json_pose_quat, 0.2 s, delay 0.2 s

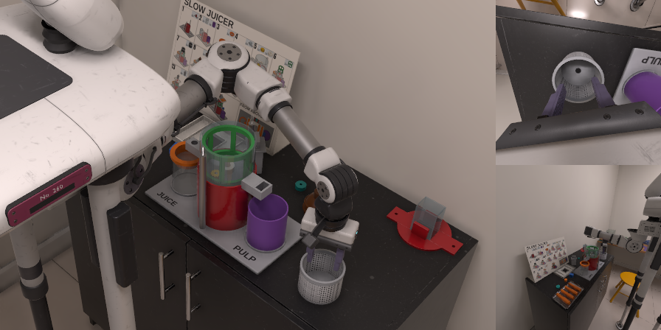R 543 -311 92, 0 0 -100, -34 94 0, 49. Base. Camera -380 -844 1267, 58 48 -66, 67 -74 5
{"arm": {"position": [0.543, -0.311, 0.092], "rotation": [0.002, -0.175, 0.985, 0.000], "gripper": 0.049}, "base": [0.000, 0.000, 0.000]}

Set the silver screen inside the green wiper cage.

{"arm": {"position": [0.543, -0.311, 0.070], "rotation": [0.002, -0.171, 0.985, 0.000], "gripper": 0.074}}
